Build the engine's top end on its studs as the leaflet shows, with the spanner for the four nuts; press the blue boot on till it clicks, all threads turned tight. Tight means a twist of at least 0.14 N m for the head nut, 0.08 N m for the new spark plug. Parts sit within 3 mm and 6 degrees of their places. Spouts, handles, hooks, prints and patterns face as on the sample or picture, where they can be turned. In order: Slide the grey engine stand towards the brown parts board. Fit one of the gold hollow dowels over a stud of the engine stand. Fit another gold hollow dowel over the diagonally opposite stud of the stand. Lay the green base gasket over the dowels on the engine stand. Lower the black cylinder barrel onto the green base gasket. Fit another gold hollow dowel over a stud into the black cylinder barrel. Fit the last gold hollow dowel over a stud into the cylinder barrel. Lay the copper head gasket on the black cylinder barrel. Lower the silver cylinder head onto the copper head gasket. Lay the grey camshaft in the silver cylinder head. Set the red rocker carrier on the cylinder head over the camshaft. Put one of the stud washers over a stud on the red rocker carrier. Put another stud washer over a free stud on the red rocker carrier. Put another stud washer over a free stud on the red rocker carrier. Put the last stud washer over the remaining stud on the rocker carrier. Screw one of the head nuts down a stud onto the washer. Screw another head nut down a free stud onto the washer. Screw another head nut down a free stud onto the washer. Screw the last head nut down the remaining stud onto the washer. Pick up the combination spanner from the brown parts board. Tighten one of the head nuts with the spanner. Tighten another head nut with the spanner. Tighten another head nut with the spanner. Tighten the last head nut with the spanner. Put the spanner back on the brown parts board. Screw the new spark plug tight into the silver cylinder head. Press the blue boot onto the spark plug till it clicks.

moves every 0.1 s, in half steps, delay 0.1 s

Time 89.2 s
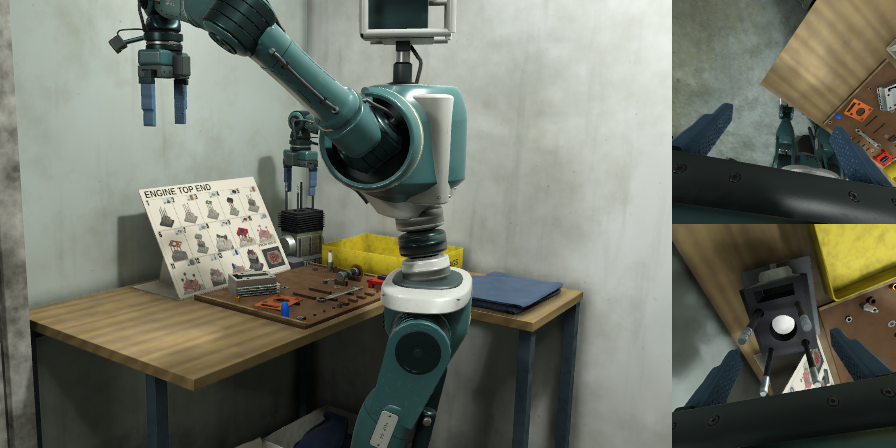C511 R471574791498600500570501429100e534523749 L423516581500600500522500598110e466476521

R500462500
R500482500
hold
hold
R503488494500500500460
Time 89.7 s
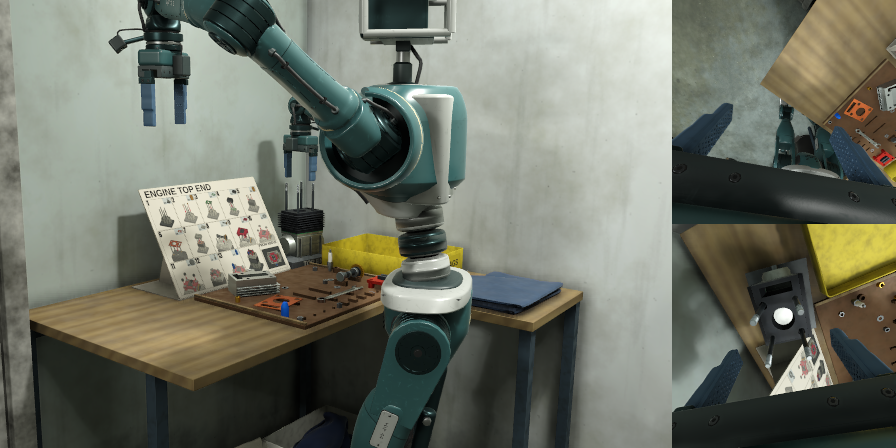C511 R471565791498600500570501429100e533521749 L423516581500600500522500598110e466476521

R511478486500500500460
R532482465500498500460
R551496442500496500460
R567518426500496500460
R573538417500494500461
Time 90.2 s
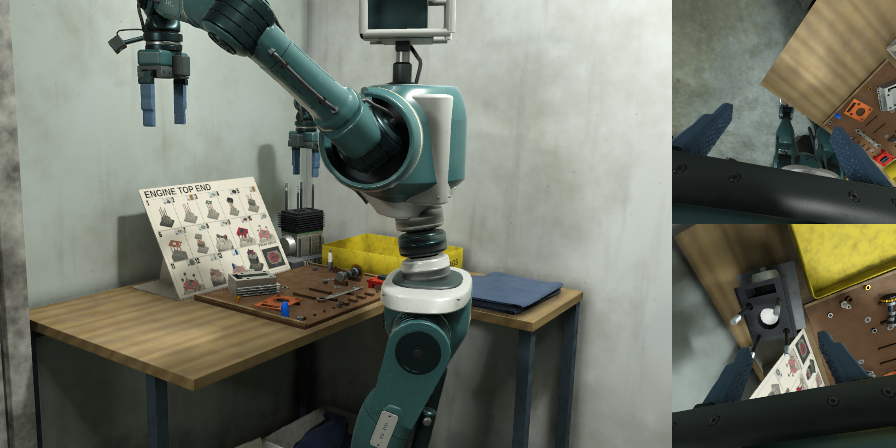C511 R479562782498600501571502430065e550520749 L422516581500600500522500598110e466476521

R575554416498494500500
R571564417498494500500e593496475
R568574420498492500500e582500473
R563580426498492500500
R558588433498492500500
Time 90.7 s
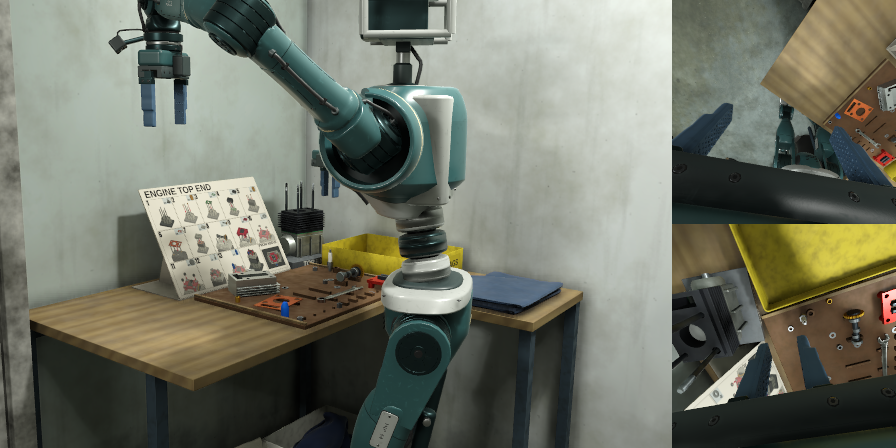C511 R498578761498600501576502435030e574519742 L423516581500600500522500598110e466475521

R553596438498492498500
R545602449498492498500
R537606460500494500500
R525596472500496500500e491504507
R515582482500496500500
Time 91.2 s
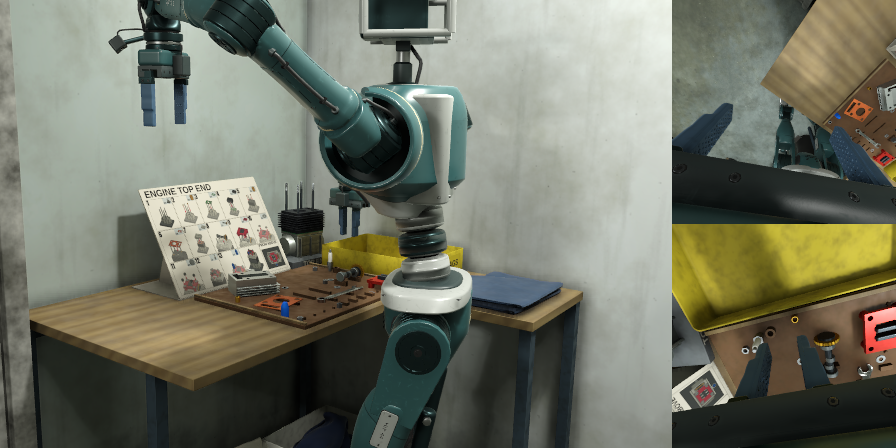C511 R510605747499600501580501440030e577517740 L423516581500600500522500598110e466476521

R505562493
R503544496
R502522498
hold
hold
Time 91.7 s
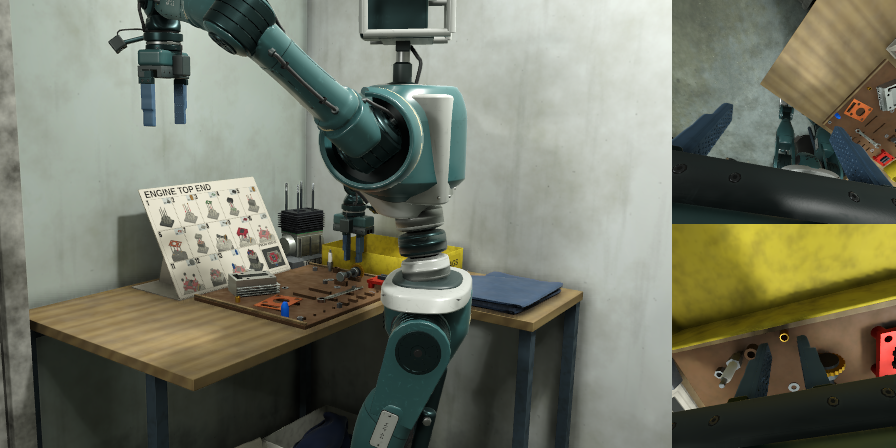C511 R511618745499600501581501441030e573518743 L422516581500600500522500598110e466476521

hold
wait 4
R498500502
hold
hold
hold
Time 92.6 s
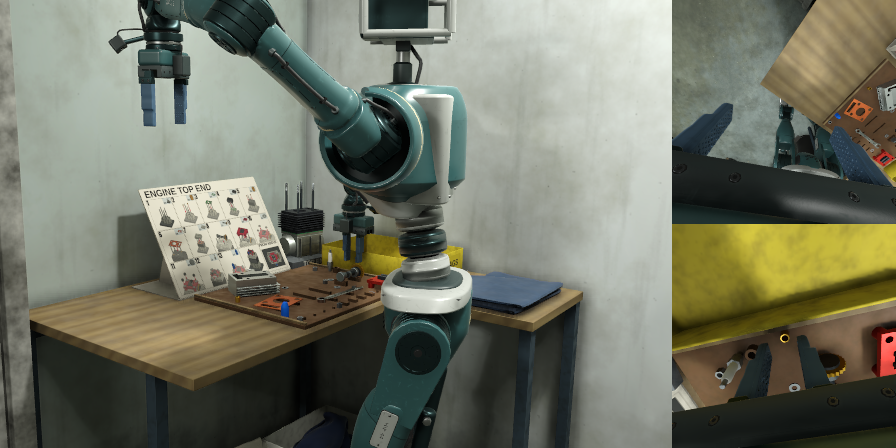C511 R511618746499600501581501441030e573518743 L423516581500600500522500598110e466476521

R500508500498500500490
R500518500
R500522500
R502522500
R502522500
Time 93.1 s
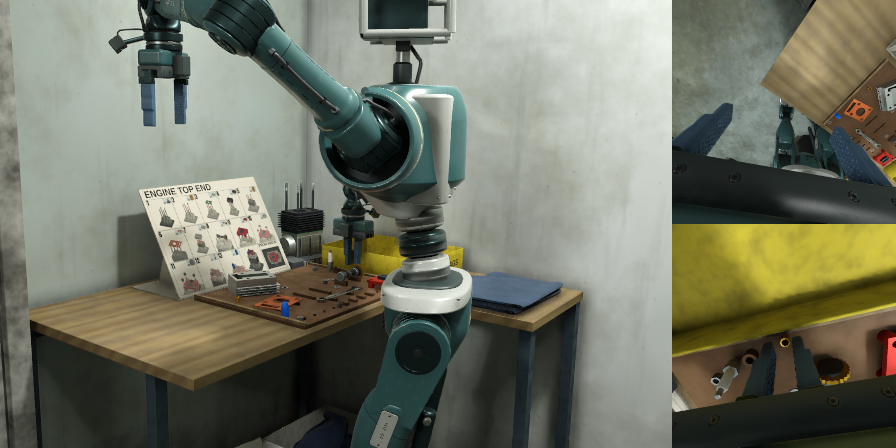C511 R511622746499600500581501441020e570519744 L422516581500600500522500598110e466476521

R500520500
R500512500
hold
hold
hold
R498500500500500500480
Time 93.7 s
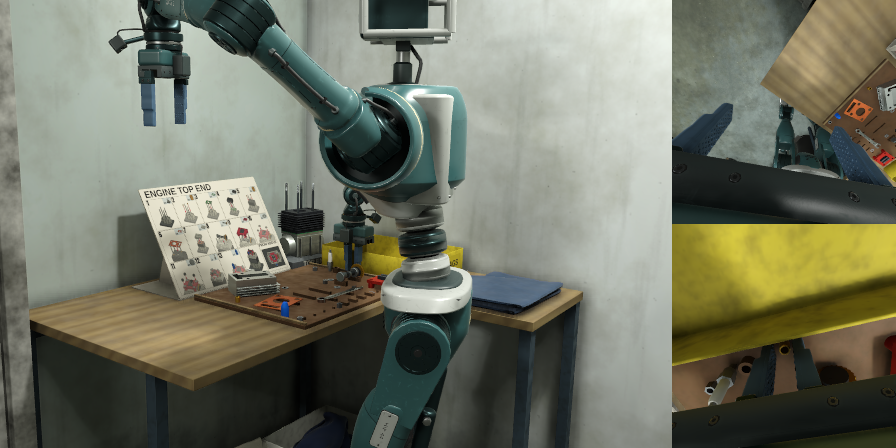C511 R511625746499600500581501441020e569520744 L423516581500600500522500598110e466476521

hold
R500500500
hold
hold
hold
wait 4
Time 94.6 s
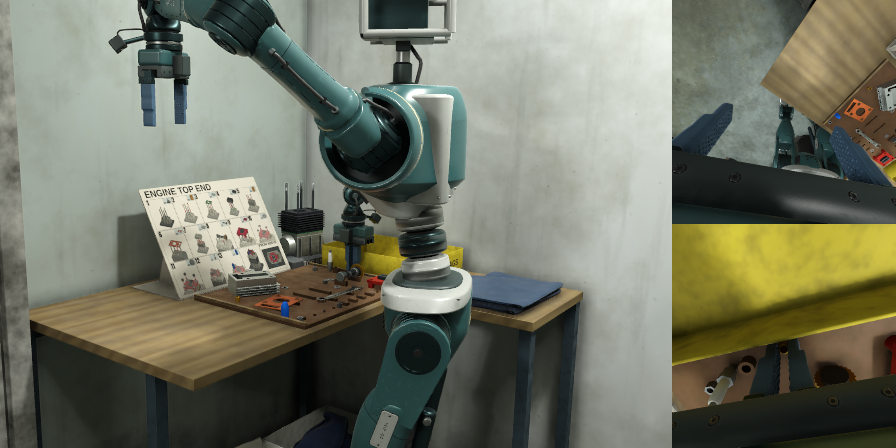C511 R511625746499600500581500441011e568520744 L423516581500600500522500598110e466476521

R500492500
R500480500
R498466500
R498452502
R495434505500498500500
R492416509e540496480
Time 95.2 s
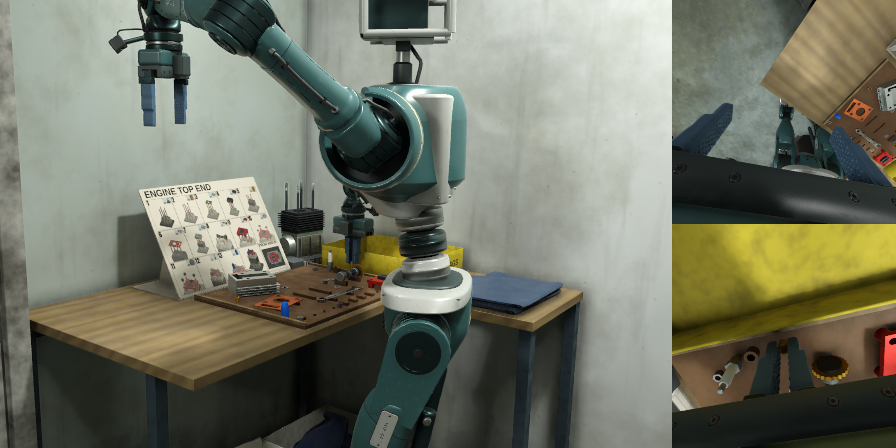C511 R511616746499600500581501441011e574517742 L422516581500600500522500598110e466476521

R483402513500498500500e536500482
R474396520500496500500e516502491
R467398529e496504501
R457402537500496500500e480508511
R450408544500494500500
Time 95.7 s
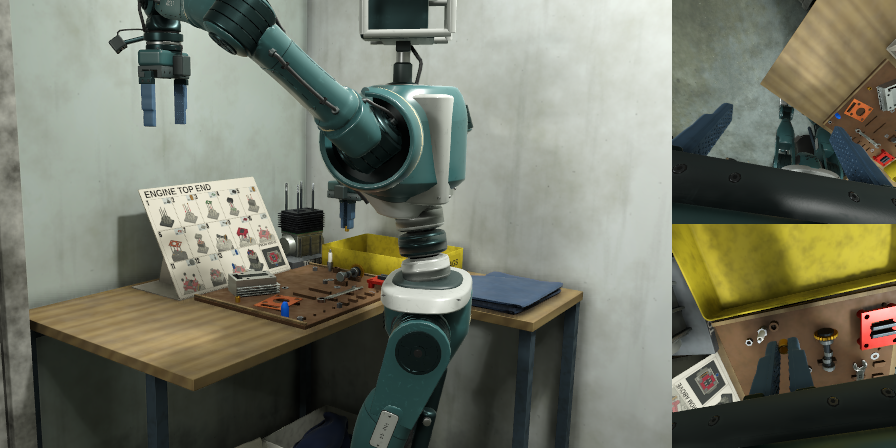C511 R505589751499600500582501443011e578518740 L423516581500600500522500598110e466476521

R443412551
R438422554500496500500
R431430559500494500500
R426438562
R424448566500496500500
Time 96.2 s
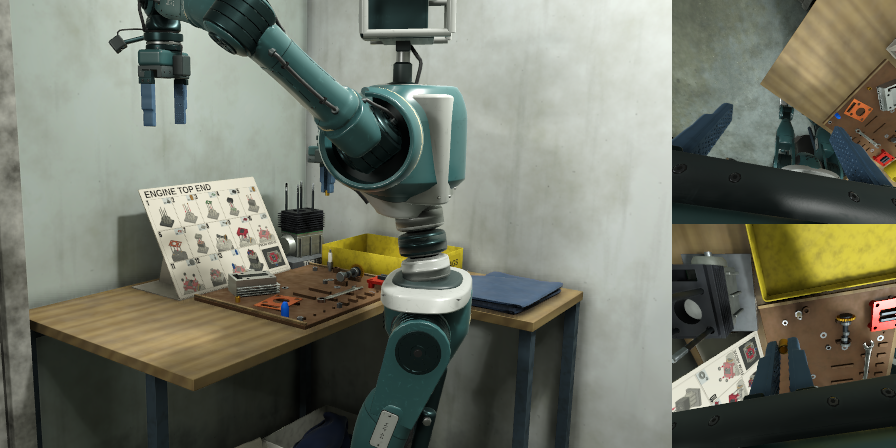C511 R488567765499600499585501447011e559520747 L423516581500600500522500598110e466476521

R426462566
R431480561502498500500
R447498550502498500500
R466512531
R485514516
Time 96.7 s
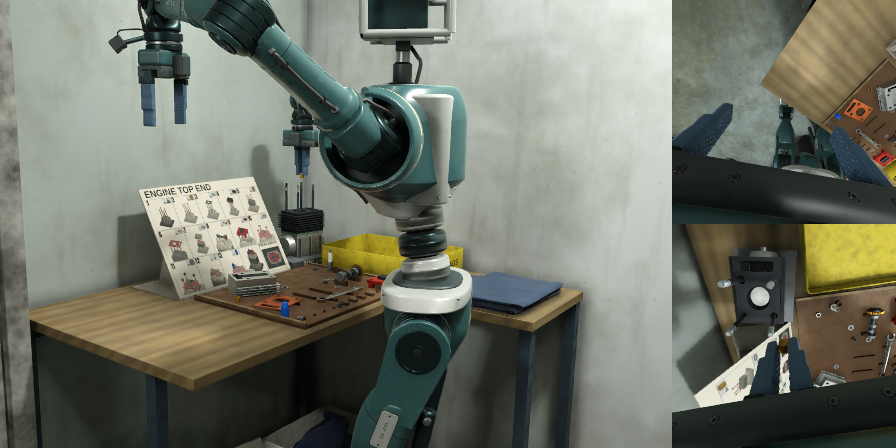C511 R471561780499600499586500449011e538521749 L422516581500600500522500598110e466476521

R495510507
hold
hold
hold
R500508498
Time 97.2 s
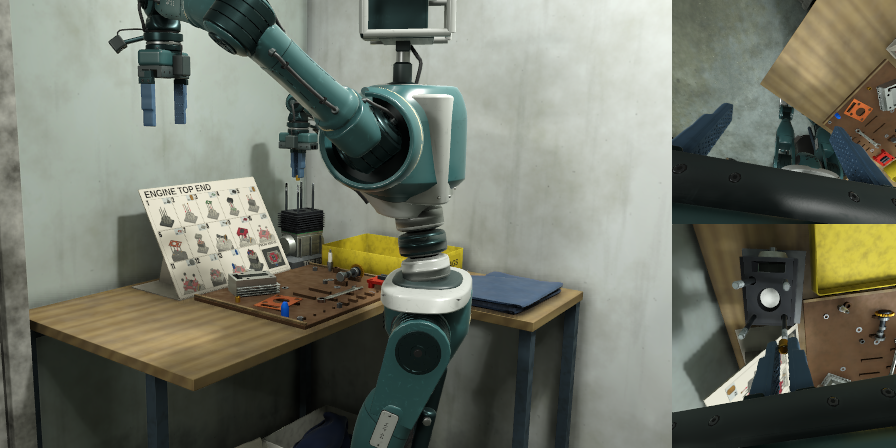C511 R470562781499600499586501449011e537521749 L422516581500600500522500598110e466476521

R500516498
R500518500
R500514502
R500514500
R500512500
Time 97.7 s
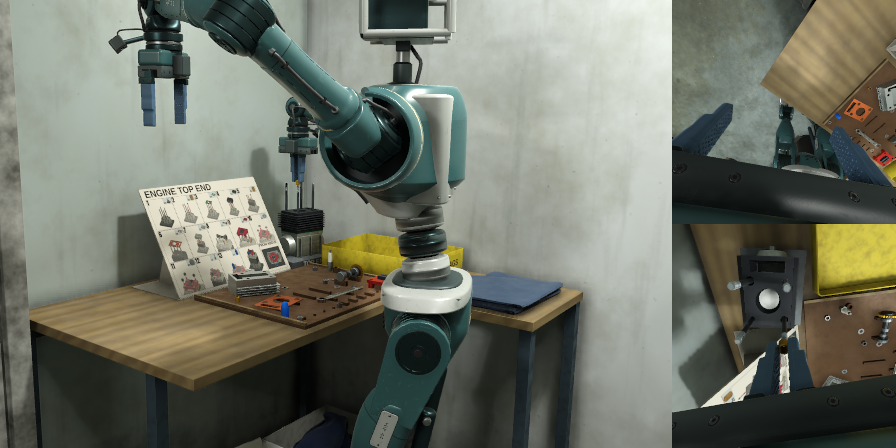C511 R470566781499600499586501449011e538522749 L423516581500600500522500598110e466476521

R500510500
hold
hold
hold
R500514500
R500530500
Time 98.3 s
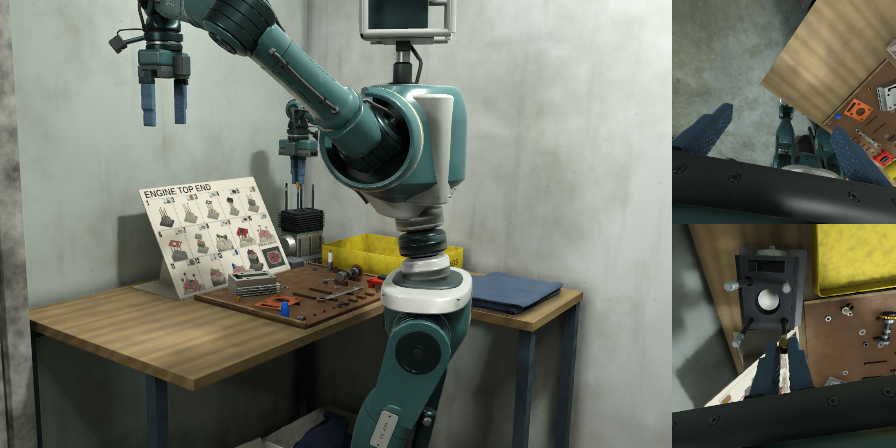C511 R470568781499600499586501449011e538522749 L423516581500600500522500598110e466476521

R500546500
R500556500
R500562500
R500560502502500500500e500502502
R500550502
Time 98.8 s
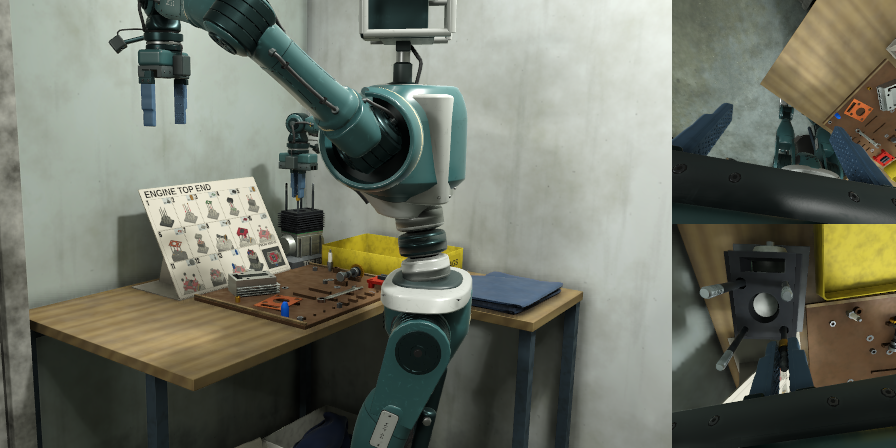C511 R470581781499600500586501449011e539524749 L423516581500600500522500598110e466476521

R500538500
R500532500
R500532500
R500532500
R500528500
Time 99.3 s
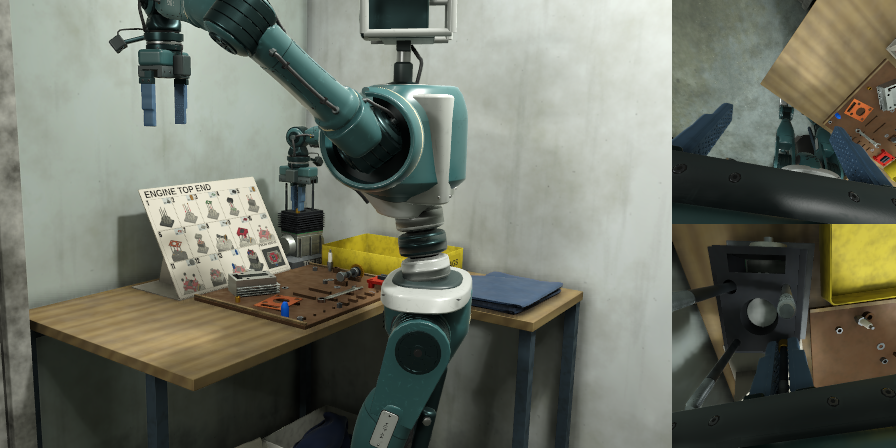C511 R470588781498600501586502449011e538525749 L423516581500600501522500598110e466476521

R500520500
hold
hold
R500516500498498498519
R500510500500500500500
R500506500
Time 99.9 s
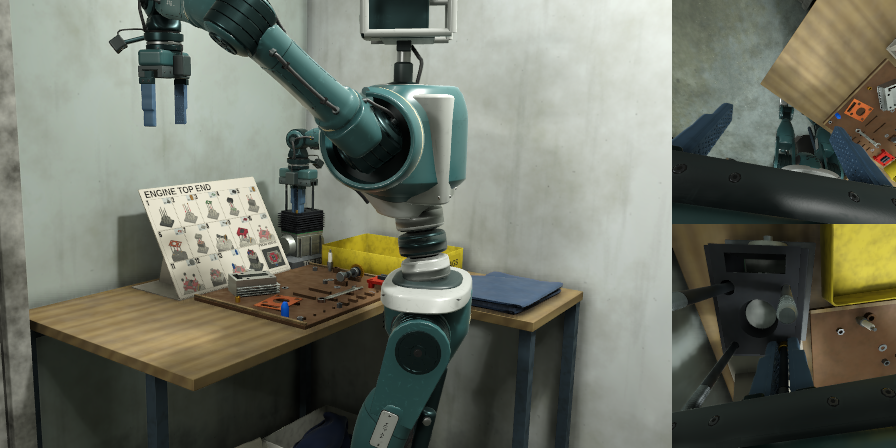C511 R470589781499600501586501449014e538525749 L423516581500600501522500598110e466476521

R500500500
R500490500
R500476500
R500454500
R500434500
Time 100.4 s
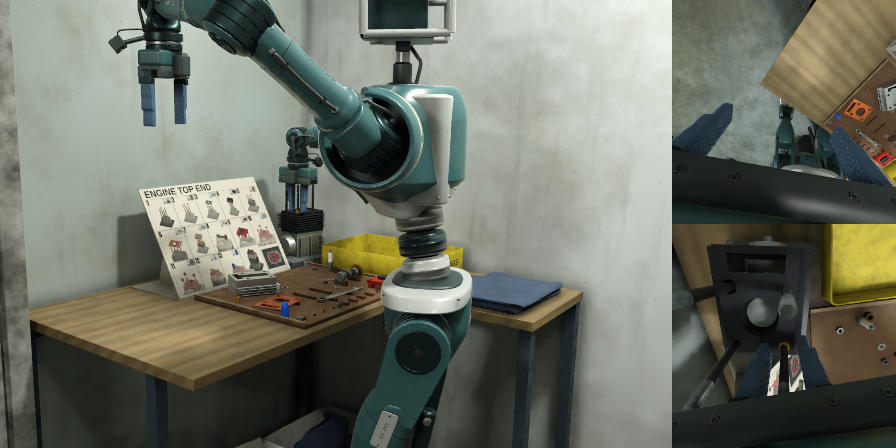C511 R470586781498600501586502449030e539524749 L422516581500600500522500598110e466476521

R500420500
R498414498
R494418479
R487430455500498500500
R477460423500496500500
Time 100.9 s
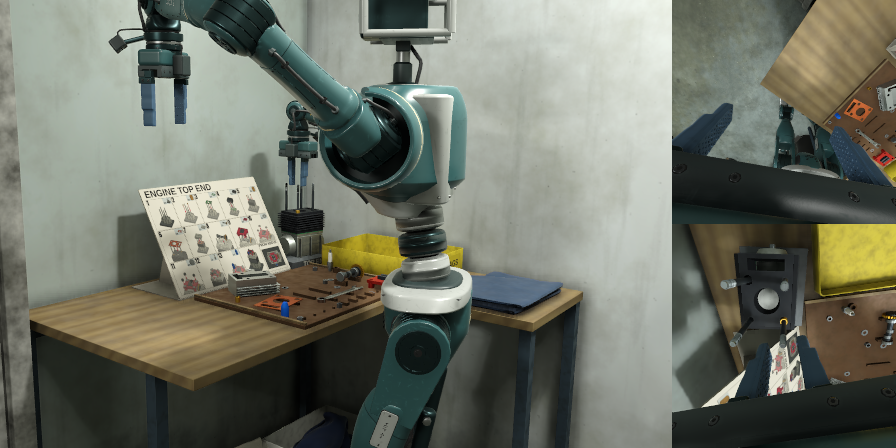C511 R469564778498600501586502449030e539521749 L423516581500600500522500598110e466476521

R471488396500494500500
R467508383500492500500
R467516383498490500500
R467524383498488500500
R469528383498488500500e468502499
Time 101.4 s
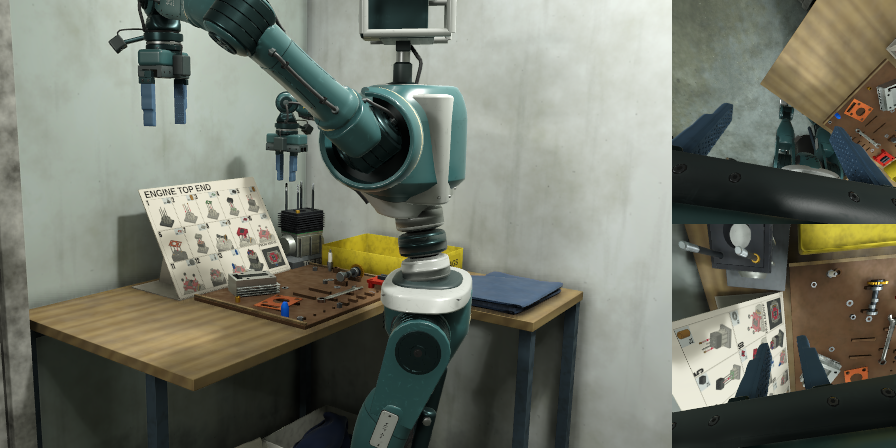C511 R462562753498600501589503455030e538521749 L423516581500600500522500598110e466476521

R469532385498486498500e458504497
R469536387498486500500e446508493
R469540387500486500500e441514490
R468544389500486500500e437512487
R470548391498486500500
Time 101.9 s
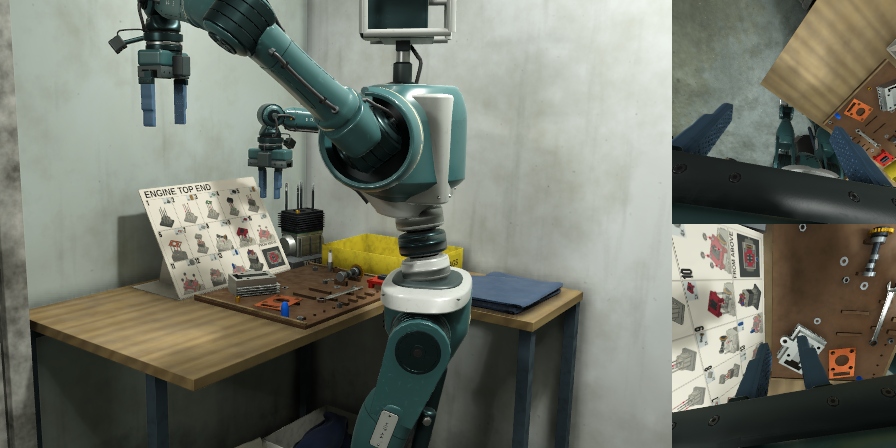C511 R453573719498600501594502467030e522524747 L422516581500600500522500598110e466476521

R472550394498486500500
R472556394500486500500
R473560398500486500500
R474566402498488500500
R475574407498488500500
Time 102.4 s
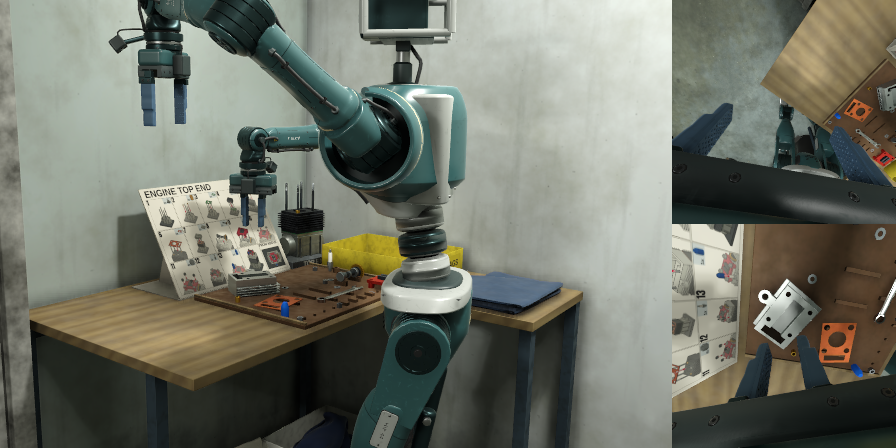C511 R447586693499600501598501479030e506530740 L422516581500600500522500598110e466476521

R476582417500490500500
R480588430500490500500e451540453
R486584449500492502500e466534462
R491574468
R495558483500498500500
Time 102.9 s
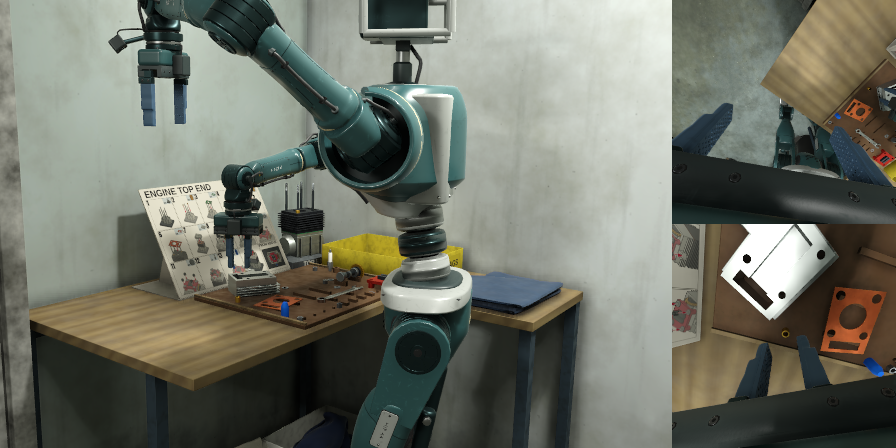C511 R441608672499600500599501488030e491540728 L422516581500600500522500598110e466475521

R499542492500498500500
R500522498
hold
hold
R500508500498500500490
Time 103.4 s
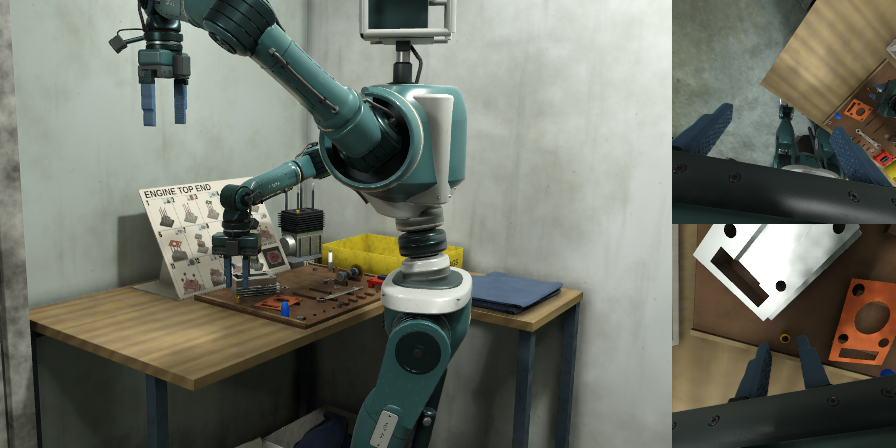C511 R440617670499600500599501489030e490545725 L423516581500600500522500598110e466476521

R500518500
R500524500
R500524500
R500522500
R500518500
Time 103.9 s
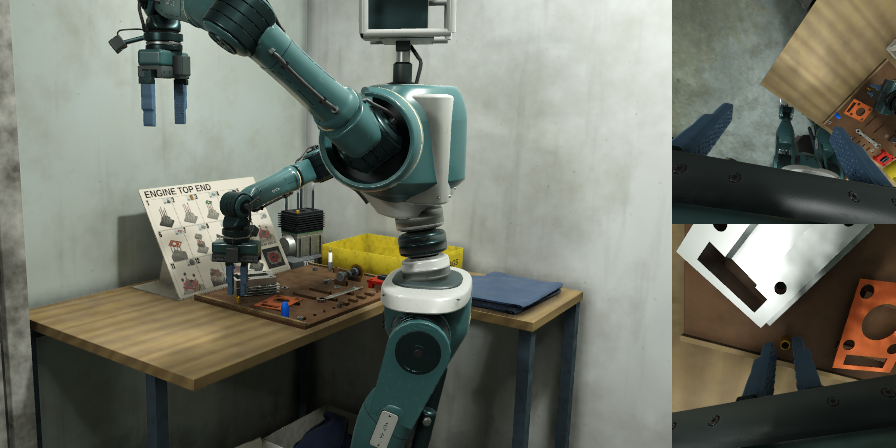C511 R440623670499600499599501489020e490548724 L423516581500600500522500598110e466476521

R500512500
hold
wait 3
R500498502500500500480
hold
R500500500
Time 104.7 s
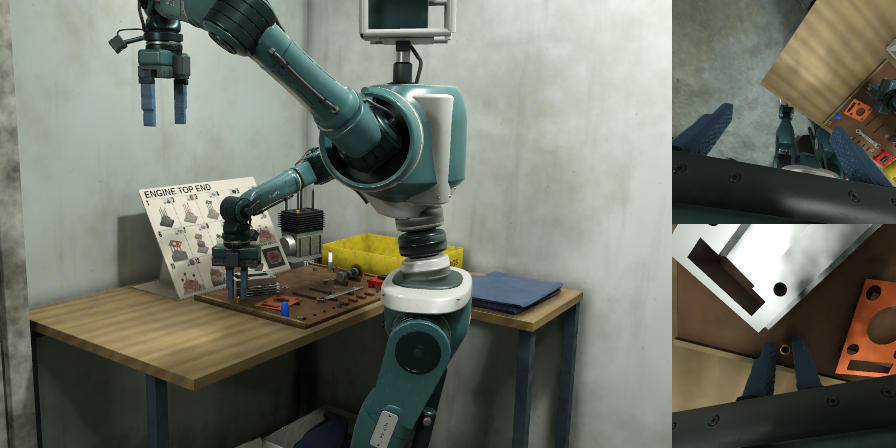C511 R440624670499600500599501489019e490548723 L423516581500600500522500598110e466476521

hold
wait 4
R500498500
R500488500
R500476500
R502460502
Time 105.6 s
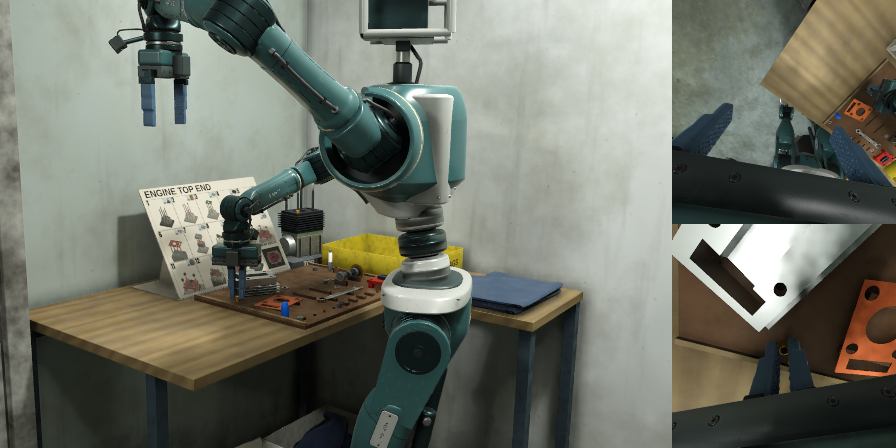C511 R440622670499600499599501489011e490547724 L422516581500600500522500598110e466476521

R501446506
R503430519500502500500
R507420532500504500500
R512414547500506500500
R516416562500506500500
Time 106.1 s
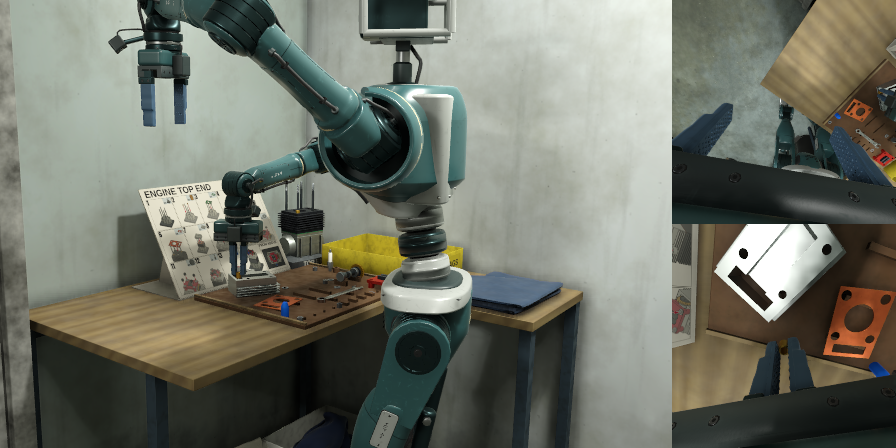C511 R441607674499600500599501488011e492541729 L422516581500600500522500598110e466476521

R518422574500506498500
R518430582500508498500e554458542
R521438589500510500500e562458541
R523442591500510500500
R523448593500510498500
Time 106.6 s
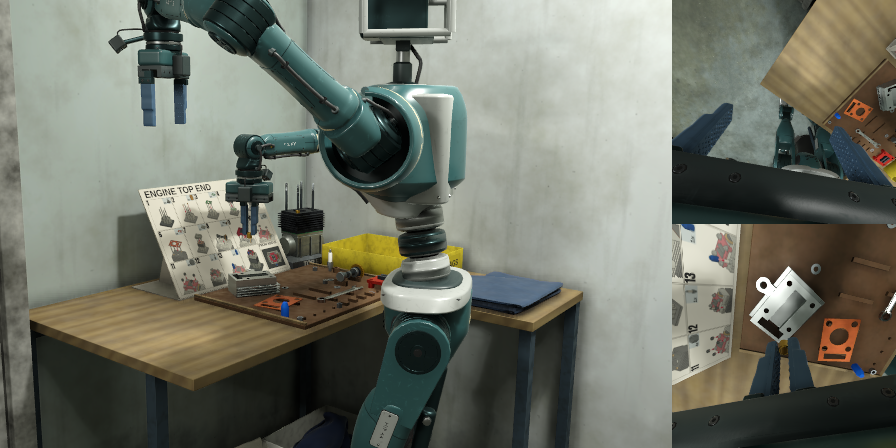C511 R447585696499600500598501480011e510528743 L422516581500600500522500598110e466476521

R522452597500510500500
R524458599500510500500
R523460601500512500500
R525464602500512498500
R525466602502510500500
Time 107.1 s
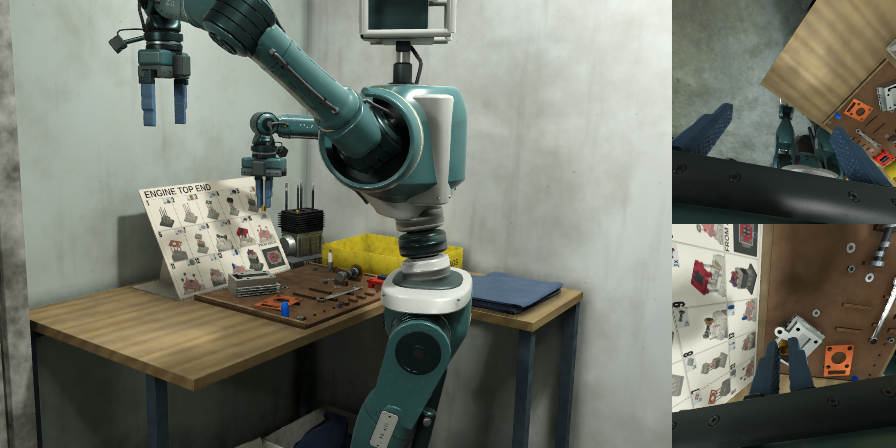C511 R452574720499600499596501471011e523524747 L423516581500600500522500598110e466476521

R525468604502510500500
R525470604500512500500
R525474604500512500500
R524476606502510500500
R524480606502510500500
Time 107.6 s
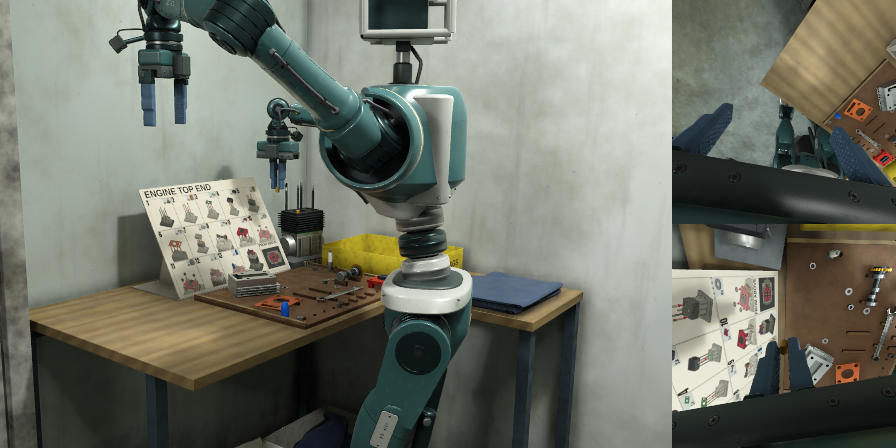C511 R459566748499600499592501461011e534522749 L423516581500600500522500598110e466476521

R524482606502510498500
R524484606502510500500e496490499
R524486606500508500500e490488500 Le500494498
R526490608500508500500
R525494604502506500500
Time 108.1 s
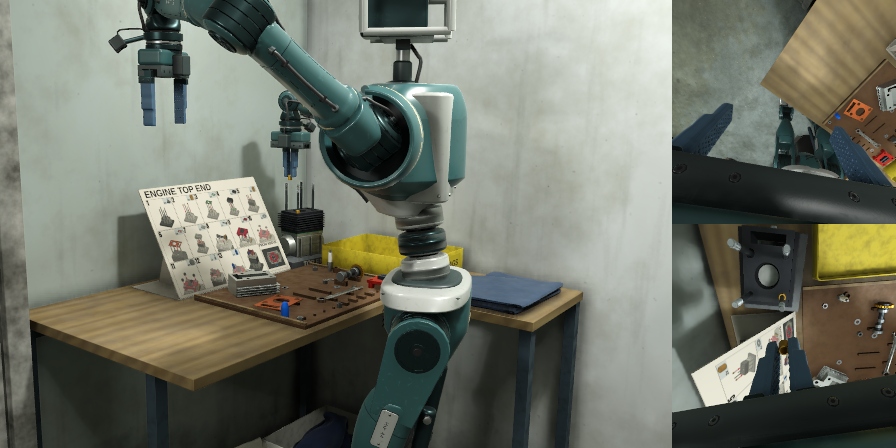C511 R466561780499600499588501453011e533520749 L423516581500600500522500598110e466475521

R520500595502506500500
R517506580
R511512555502502498500
R507514532
R502508514
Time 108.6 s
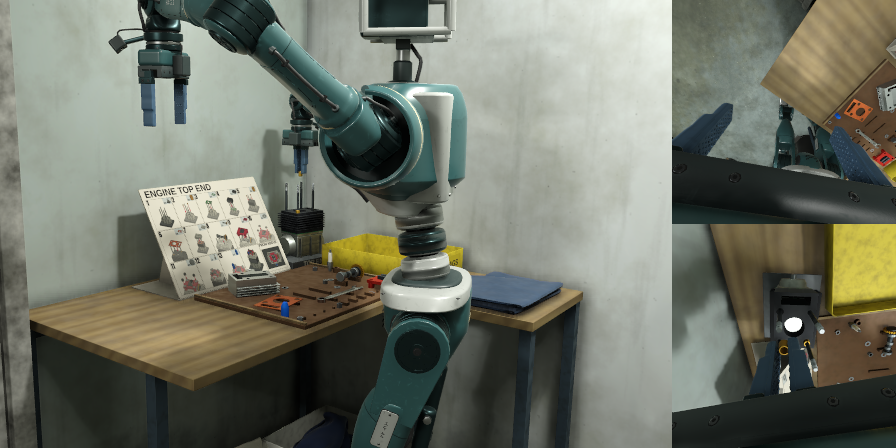C511 R471562800499600499586500449011e524518748 L422516581500600500522500598110e466475521

hold
R498500500
hold
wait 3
R498500498
hold
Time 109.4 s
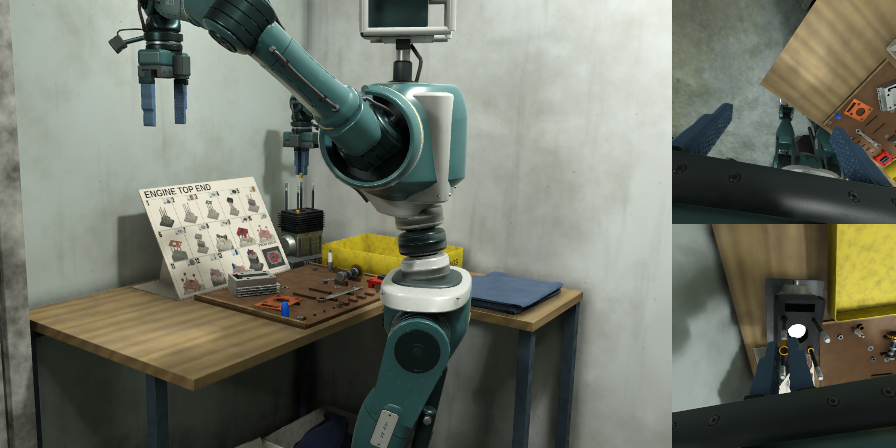C511 R471563802499600500586501449011e523519747 L423516581500600500522500598110e466475521

hold
hold
R500508500
R502516500
R502516500
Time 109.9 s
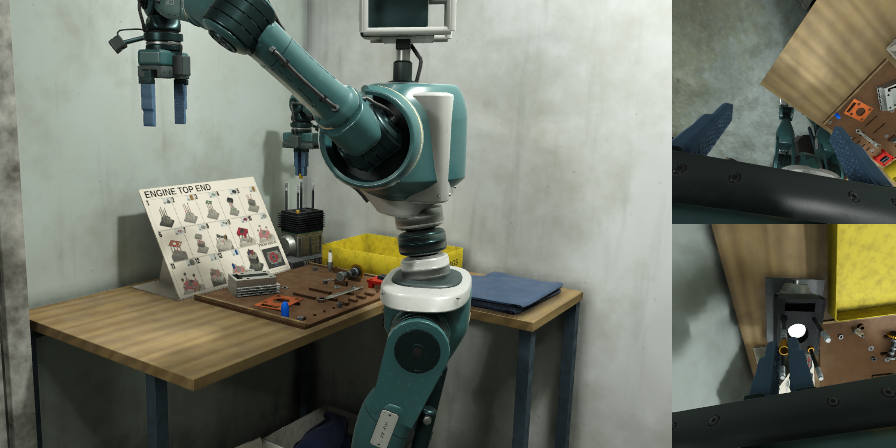C511 R471564801499600500586500449011e523519747 L422516581500600500522500598110e466475521

R500514500
R498512500
R500514500
hold
hold
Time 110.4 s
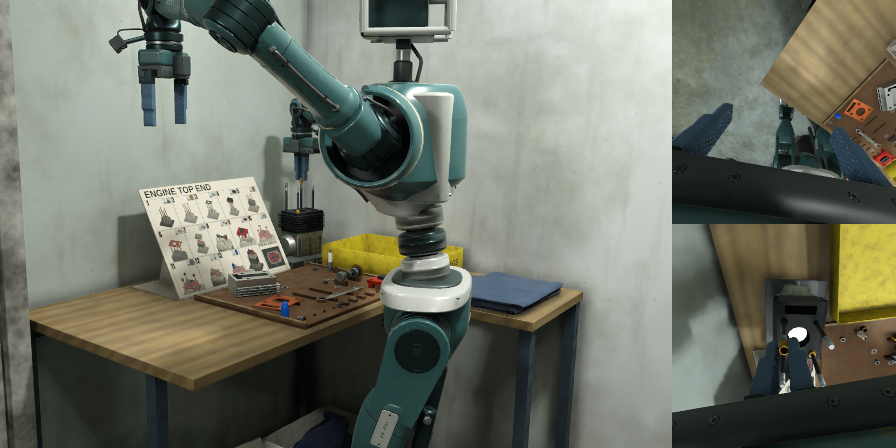C511 R471567801499600500586501449011e524520747 L423516581500600500522500598110e466475521

hold
R500514498
R498530498
R498548500
R500558498
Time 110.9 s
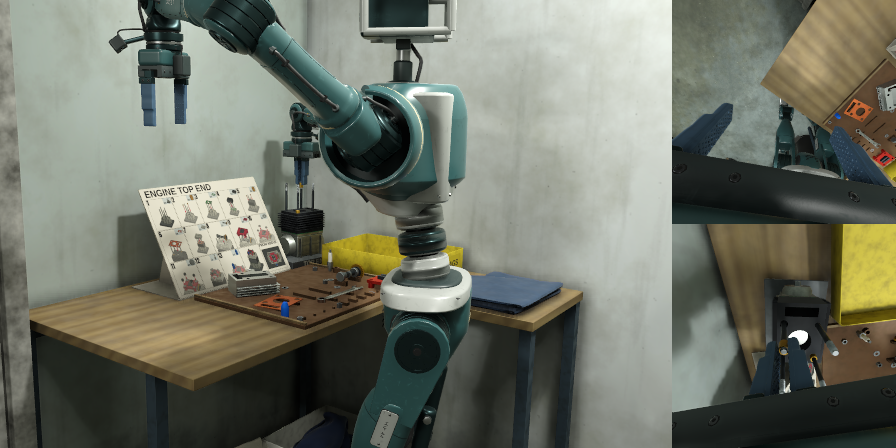C511 R471573802499600500586501449011e524522747 L423516581500600500522500598110e466475521

R500562498
R498560498
R498552498
R498542498
R500532498
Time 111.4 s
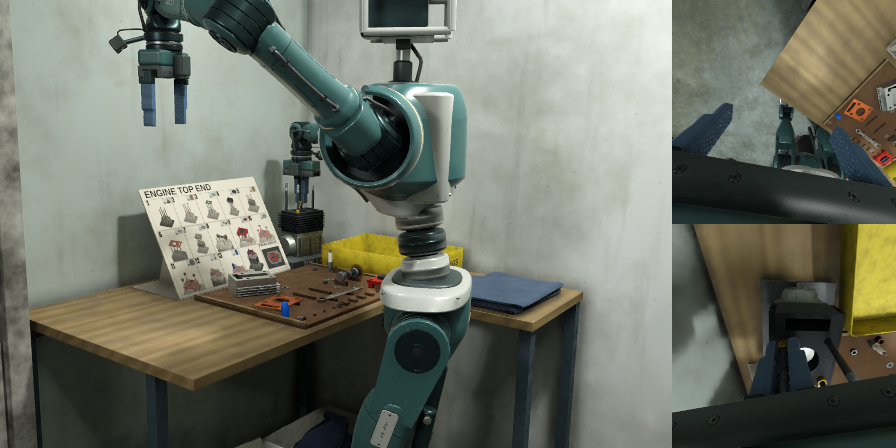C511 R471585802499600500586501449011e524527747 L423516581500600501522500598110e466475521

R500534498
R498534498
R498532498
R498524498
hold
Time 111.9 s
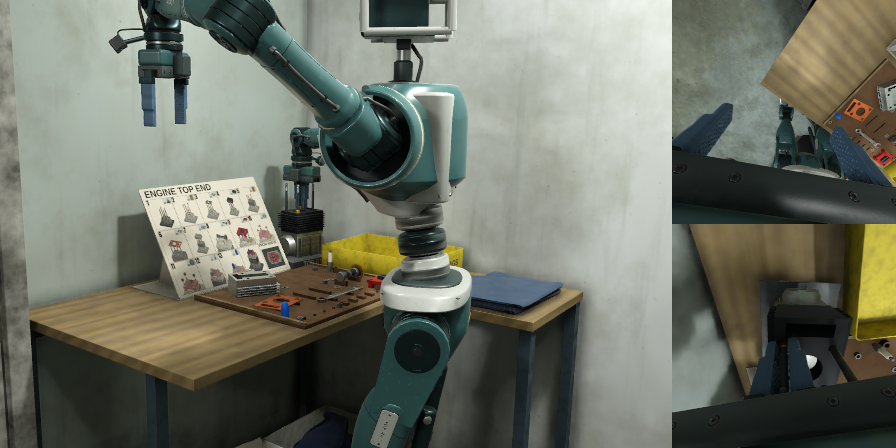C511 R471589802498600500586502449011e523528747 L423516581499600501522499598110e466475521

hold
R500518498498500500520
R500514498
R500508500500500500500
R498502502
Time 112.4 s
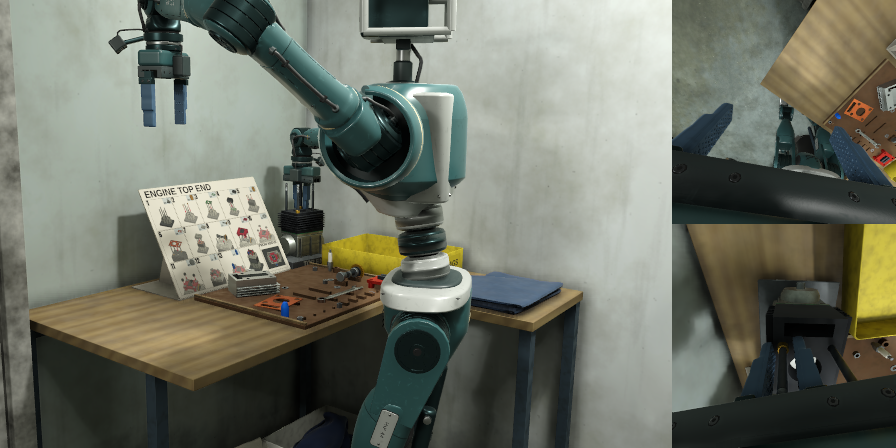C511 R471589801498600500586501449031e524528747 L423516581500600501522500598110e466475521

R500496502
R500486502
R500472500
R500458500
R500444500
